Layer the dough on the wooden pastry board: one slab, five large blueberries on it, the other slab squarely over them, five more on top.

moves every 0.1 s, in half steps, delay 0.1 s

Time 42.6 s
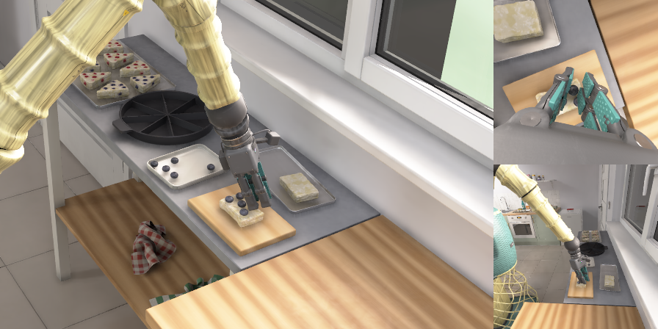C533 R518758618535594498493500400019e466606560

R499508501e501504511
R500504500500500500500e500502506
R500500500
hold
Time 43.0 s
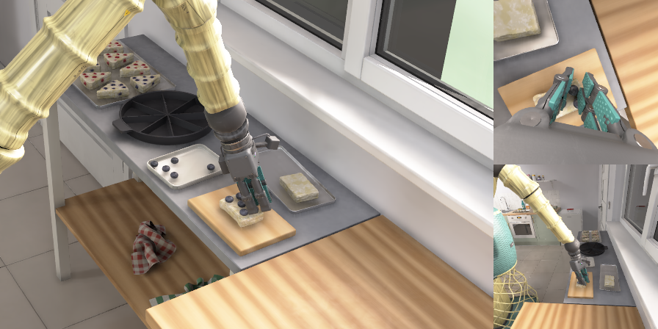C533 R518760618535594497492500400019e466606561

hold
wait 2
R499500501
hold
hold
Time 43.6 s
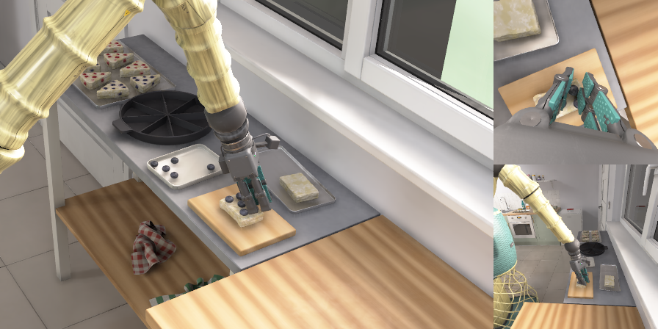C533 R518760618535594497492500400019e466606561

hold
R500500500500500500506
hold
hold
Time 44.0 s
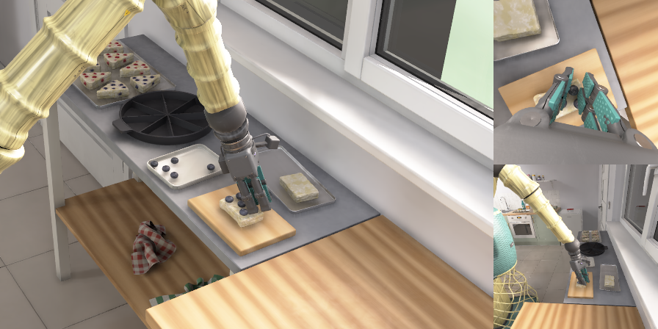C533 R518760618535594497492500400025e466606561

hold
R499492501
R500476503500502500500
R509470514503512503500
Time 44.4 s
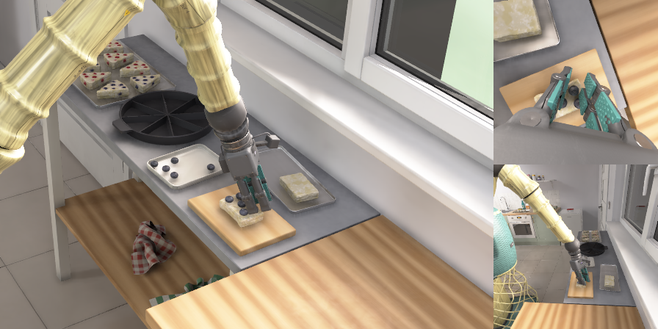C533 R518757618535594497492500400025e465605560

R523474531510528506500
R537484549515542510500
R545494561516552515500
R546500565518556516540
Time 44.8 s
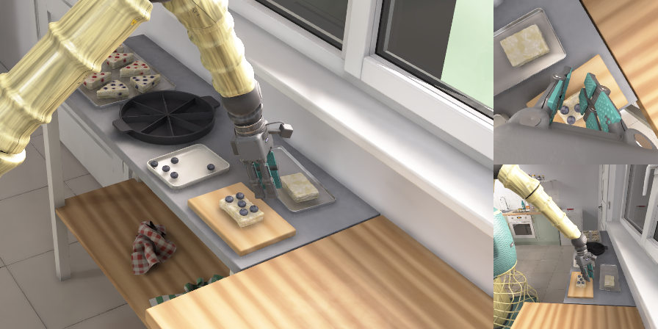C533 R525754628527596497463507407025e472611558

R546500565519556514540
R546500565519556512540e536548516
R546500565519556512532e535548518
R543500563519554514500e530544521
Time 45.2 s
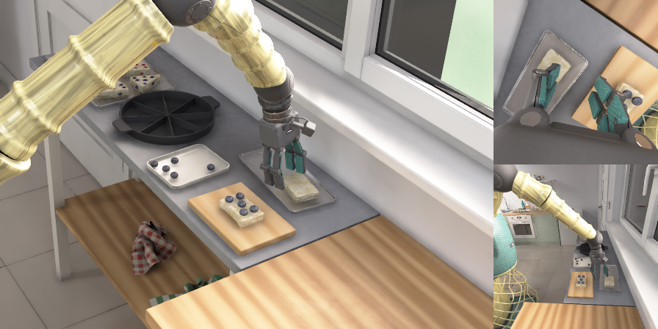C533 R536754643516599501426513434073e480622561

R540500557518550513500e523540523
R531500544513538509500e517532517
R517500523507520504500e508518509
R508504509503508500500e504508504
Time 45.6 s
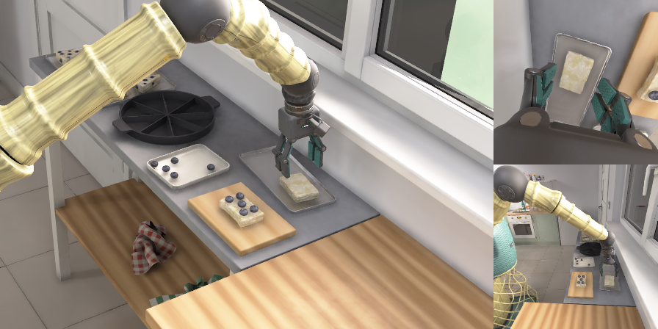C533 R543754652509599507410511458073e484629565

R500514503e504508504
R499528501e505512507
R499540501e506518511
R500536500e506516511
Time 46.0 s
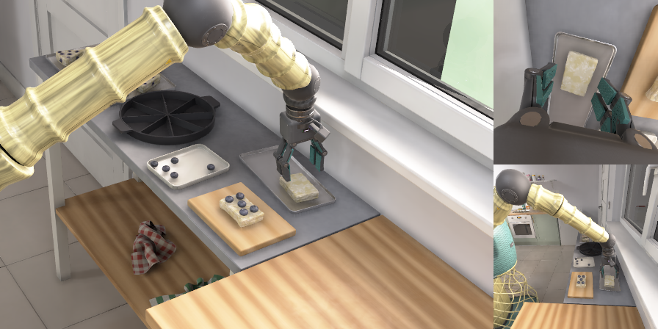C533 R543761652509599507409511459073e485632567

R499524499
R497510500
hold
hold
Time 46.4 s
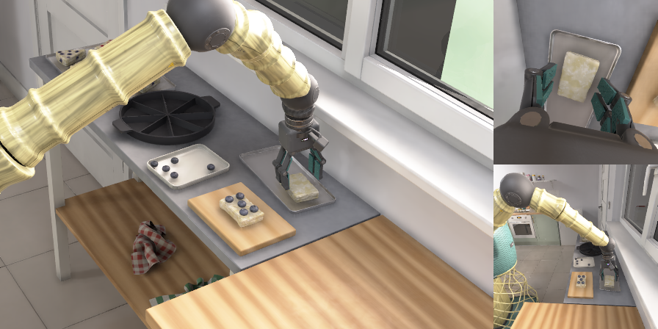C533 R543763652510599507409512459073e486633569

hold
R501506499498500506500
R503512500494500510500
R503522503491500513500
R500528503492500512500
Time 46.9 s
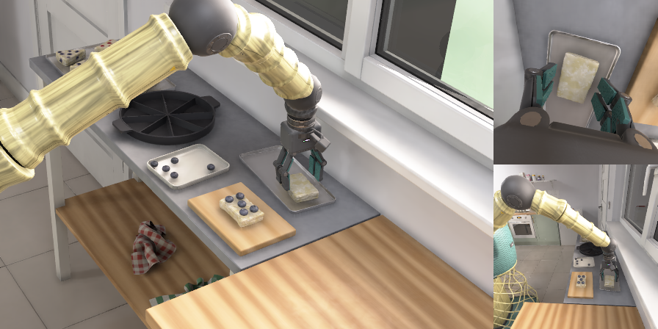C533 R543766652503600503409504459073e488638570

R500526500495500506500
R499520499
R497512500
R499506501500500500477
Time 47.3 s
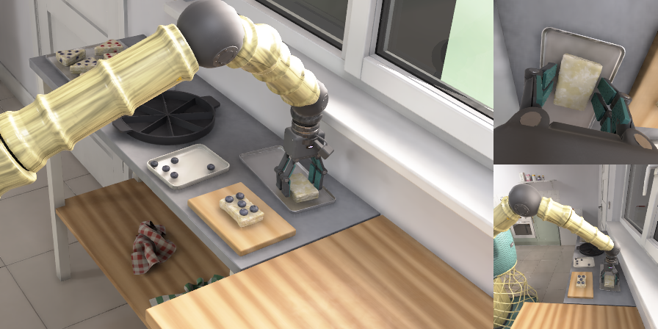C533 R543771652500600500409500459073e490642572

hold
hold
hold
R499498499
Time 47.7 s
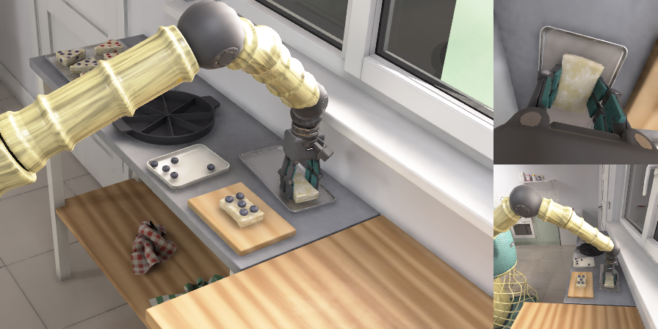C533 R543771652500600500409500459052e490643572

R499486499
R491470495
R472446478500496500500
R449428458500492500500
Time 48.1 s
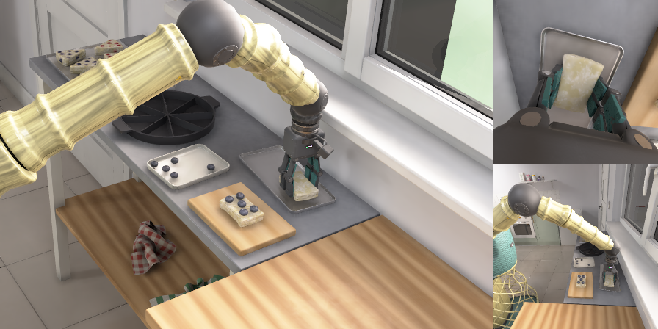C533 R542767651500600500409500459051e488637568

R431434439500490500500
R418456427499488501500
R415480424499488501500
R416494426499488501500e474448442
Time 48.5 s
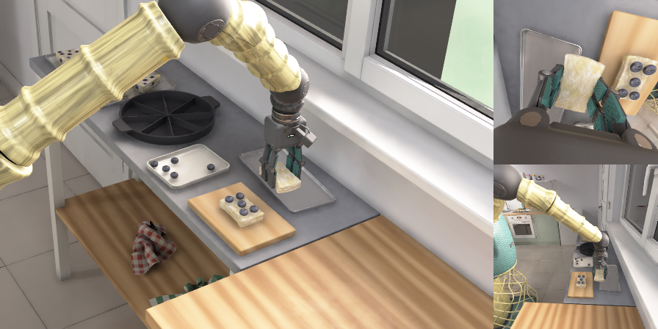C533 R526755638500600501413501451051e481620554

R421500432499490501500e479460449
R431504439499490501500e481468461
R454512462e490484481
R478518483e500500497
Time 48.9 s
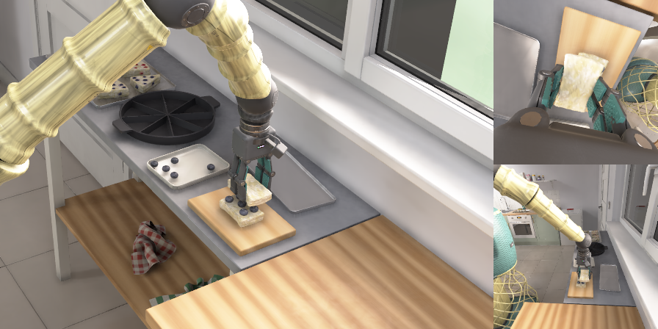C533 R511756623500600501417501445051e477613546

R494516495e504506504
R499508499e503504503
R497502500500498500500e501502501
R499500501e501502501
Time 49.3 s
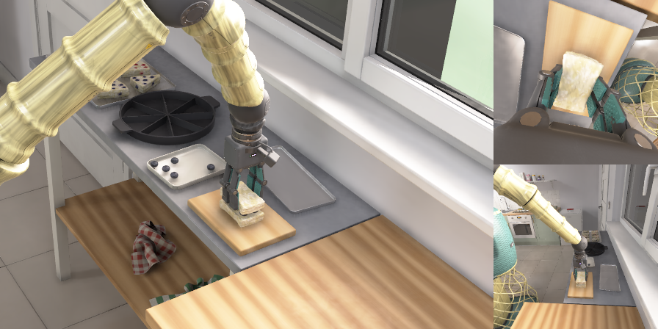C533 R509759622500600500417500444051e478614547

Re501500501
R500500500
hold
hold
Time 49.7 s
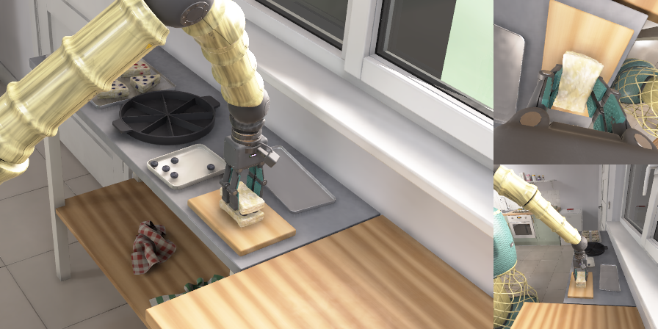C533 R509759622500600500417500444051e478614547

hold
R500500500500500500515
hold
hold
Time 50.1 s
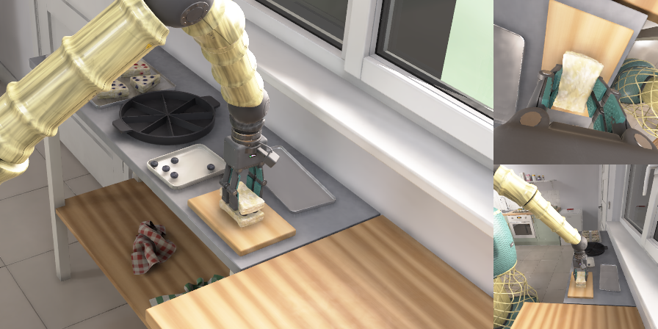C533 R509759622500600500417500444062e478614547

hold
R499496501
R499484501
R500472500
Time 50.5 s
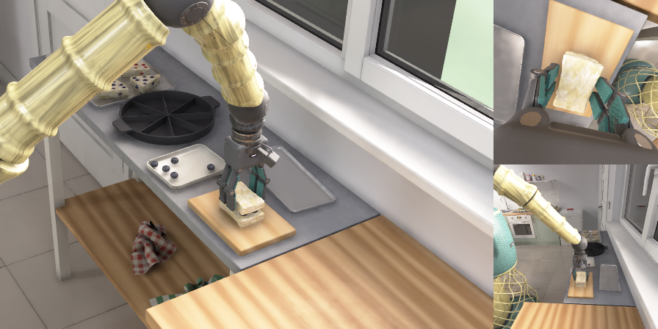C533 R509758622500600500417500444066e477613546

R500460500
R497456500
R497472500
R495490506499496499460
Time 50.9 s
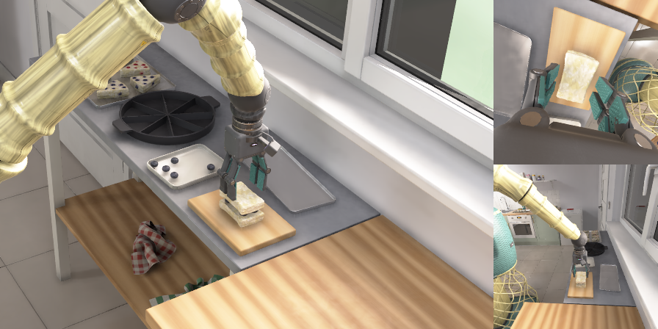C533 R509750622500600501417500444066e475610542

R481500521497484495500
R464500538495470490500
R445498556494458486500e467484564
R435498568492450482500e458482578
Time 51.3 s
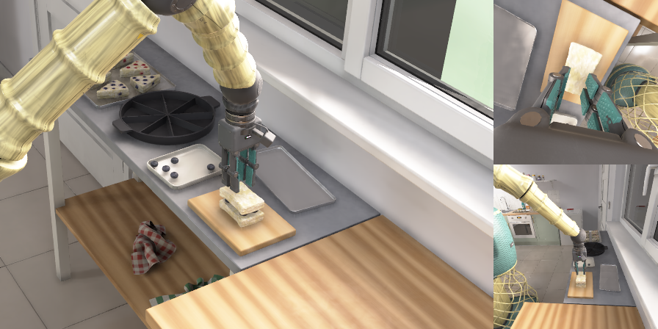C533 R502749630507600498431503428026e470607552

R433500572492446482500e450482584
R432502571492446482500e445484583
R433506569492446482500
R433512569492444482500
